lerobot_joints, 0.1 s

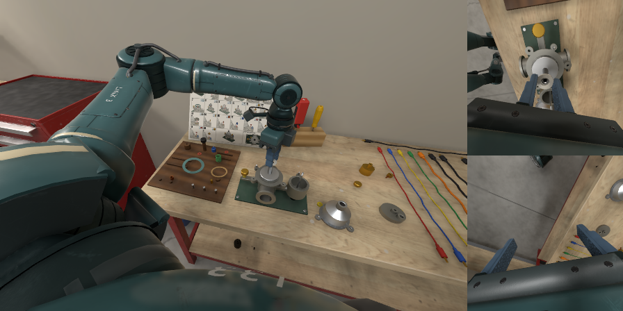R joints 124 71 -102 117 -71 103 -104, 362 -318 1101, -1 0 -100, 50 87 0, 110. L joints 104 43 -106 99 99 -81 -34, 474 197 973, 0 0 -100, 100 3 0, 28. Torso joints 397. Base. Head 38 42. Camera 96 51 1332, 59 46 -66, 61 -79 0
{"right_j1.pos": 124.2, "right_j2.pos": 71.3, "right_j3.pos": -102.3, "right_j4.pos": 116.9, "right_j5.pos": -70.8, "right_j6.pos": 103.4, "right_j7.pos": -103.5, "right_grip.pos": 100, "left_j1.pos": 103.5, "left_j2.pos": 43.2, "left_j3.pos": -106.3, "left_j4.pos": 99.5, "left_j5.pos": 98.7, "left_j6.pos": -81.4, "left_j7.pos": -34.2, "left_grip.pos": 25, "t1.pos": 396.7, "forward.pos": 0.0, "left.pos": 0.0, "turn_left.pos": 0.0, "pan.pos": 37.9, "tilt.pos": 41.5}

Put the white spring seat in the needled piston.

{"right_j1.pos": 124.2, "right_j2.pos": 71.3, "right_j3.pos": -102.3, "right_j4.pos": 116.9, "right_j5.pos": -70.8, "right_j6.pos": 103.4, "right_j7.pos": -103.5, "right_grip.pos": 100, "left_j1.pos": 102.1, "left_j2.pos": 43.3, "left_j3.pos": -106.8, "left_j4.pos": 99.7, "left_j5.pos": 97.4, "left_j6.pos": -80.1, "left_j7.pos": -34.0, "left_grip.pos": 23, "t1.pos": 396.7, "forward.pos": -0.1, "left.pos": -0.2, "turn_left.pos": 0.0, "pan.pos": 37.9, "tilt.pos": 41.5}
